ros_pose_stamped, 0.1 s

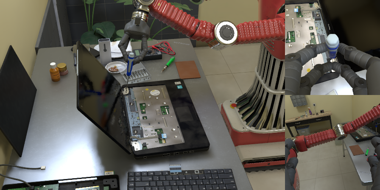R 393 -113 1068, 6 99 -12, 99 -8 -13, 126, tips 18 -74 147, 18 74 147, -18 74 147, -18 -74 147. L 813 420 902, 27 71 -65, 96 -24 14, 12, tips 19 14 145, 18 -15 146, -18 -5 145, -18 4 145. Camera 861 1524 1582, -6 -80 -60, -100 10 -3
right_pose: {position: {x: 0.3929, y: -0.1134, z: 1.0677}, orientation: {x: -0.577, y: -0.477, z: -0.452, w: 0.485}}
right_gripper: {position: 0.1261}
right_thumb: {thumb_x: 0.0184, thumb_y: -0.0738, thumb_z: 0.1467}
right_index: {index_x: 0.0184, index_y: 0.0736, index_z: 0.1467}
right_middle: {middle_x: -0.0184, middle_y: 0.0736, middle_z: 0.1467}
right_ring: {ring_x: -0.0184, ring_y: -0.0736, ring_z: 0.1467}
left_pose: {position: {x: 0.8131, y: 0.4201, z: 0.9017}, orientation: {x: -0.696, y: -0.583, z: -0.366, w: 0.203}}
left_gripper: {position: 0.0124}
left_thumb: {thumb_x: 0.0191, thumb_y: 0.0137, thumb_z: 0.1454}
left_index: {index_x: 0.0184, index_y: -0.0147, index_z: 0.1458}
left_middle: {middle_x: -0.0184, middle_y: -0.0046, middle_z: 0.1449}
left_ring: {ring_x: -0.0184, ring_y: 0.0043, ring_z: 0.1450}

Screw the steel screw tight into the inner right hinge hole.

right_pose: {position: {x: 0.3929, y: -0.1132, z: 1.0676}, orientation: {x: -0.577, y: -0.477, z: -0.452, w: 0.484}}
left_pose: {position: {x: 0.8132, y: 0.4207, z: 0.8989}, orientation: {x: -0.696, y: -0.583, z: -0.366, w: 0.204}}
left_gripper: {position: 0.0000}
left_thumb: {thumb_x: 0.0190, thumb_y: -0.0183, thumb_z: 0.1264}
left_index: {index_x: 0.0174, index_y: 0.0323, index_z: 0.1107}
left_middle: {middle_x: -0.0184, middle_y: 0.0374, middle_z: 0.1089}
left_ring: {ring_x: -0.0184, ring_y: -0.0377, ring_z: 0.1090}
